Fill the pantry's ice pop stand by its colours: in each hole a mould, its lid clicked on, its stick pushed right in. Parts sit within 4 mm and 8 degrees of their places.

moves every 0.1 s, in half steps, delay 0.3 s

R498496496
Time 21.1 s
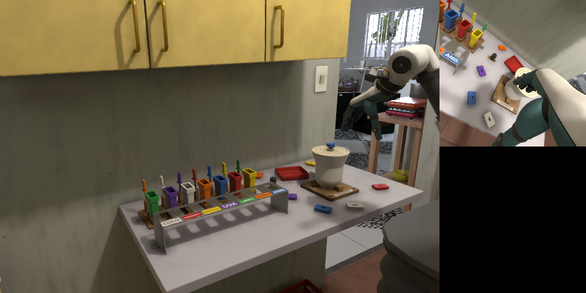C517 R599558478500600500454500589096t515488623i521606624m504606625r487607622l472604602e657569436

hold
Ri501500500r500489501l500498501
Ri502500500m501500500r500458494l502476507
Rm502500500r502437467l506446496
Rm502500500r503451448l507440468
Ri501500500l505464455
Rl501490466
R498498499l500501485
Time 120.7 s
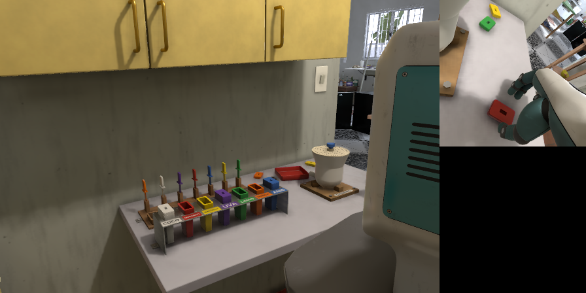C517 R646619531500600502491498600048t515515624i523578625m506578625r490540566l479539560e638556427

R498516496t500503500i500495500m500495500
R498506496t500503500i500495500m500495500
Rt500503500i500495500m500495500
Rt500503500i500495500m500495500
Rt500499500i500495500m500495500
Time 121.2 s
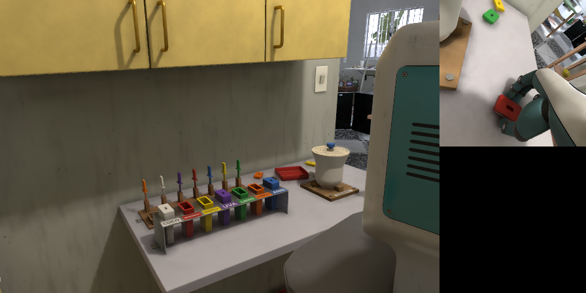C517 R646625531499600502491498600033t515521624i523570625m506570625r490540566l479539560e634558429

R497492495t500507499i500497499m500497499
R497476495t501522494i499492497m500492496r500500497l500500498
R500454494498498499500t503535488i498487495m499487493l501500497
R500420494500492500500t504536487i498484495m499484493r500500497
R500396494500484500500t504535487i498482494m499483493r500500497l501501497
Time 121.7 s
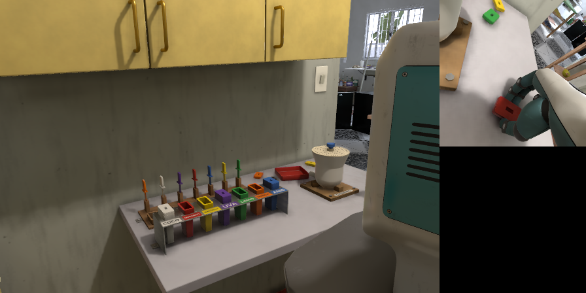C517 R646623531500600502491498600027t515524624i524566625m507566625r490540564l479539558e635558428

R498378496500478500500r500500497
R497372495500476500500r500500497l500500498
R497368495500474500500r500500497l500500498
R495370493500472500500
R488370493500472500500r500501498l500501498
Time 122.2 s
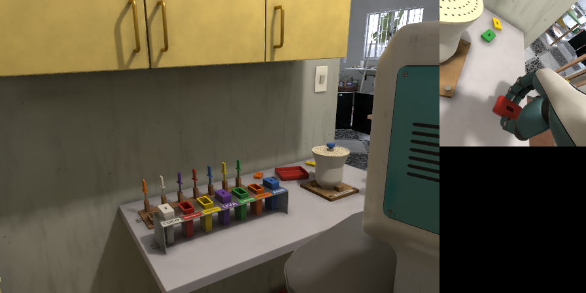C517 R646598531500600502477498597026t515525624i524565625m507566625r490540560l479540554e648545426

R472378490500472500500
R443396484500472500500
R413420479499470502500r499501498l500501499
R391454474499470502500
R378478474499470502500
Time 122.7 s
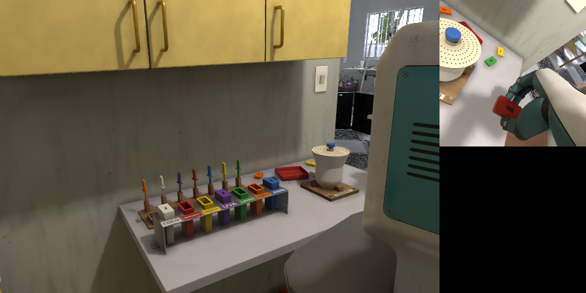C517 R641573530500600502457498590026t515525624i524565625m507566625r491541558l479541552e654526427

R377494472500470500500r500502499
R376496474500468500500
R376498474500468500500
R373498474499468502500
R373498474500468500500
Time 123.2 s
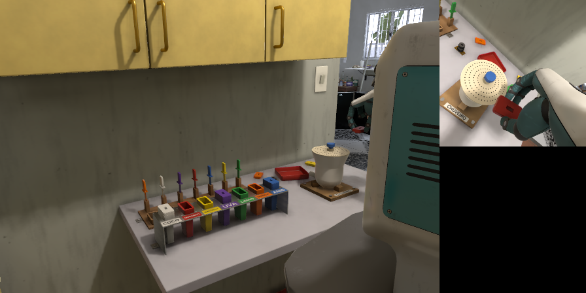C517 R614567525500600501436499577026t515525624i524565625m507566625r490543556l478541551e649534430

R374496475500466500500
R377496475500466500500
R377498475499466502500
R377498472499468502500t505535486
R378500471500468500500
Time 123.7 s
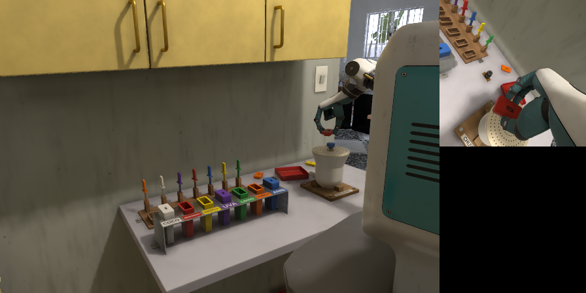C517 R584567519499600501418499557026t515525624i524565625m507566625r490543556l478541551e627550437

R379502467502468501500
R380508462502466501500
R385514453500468500500
R389520446500468500500
R394526437500468500500
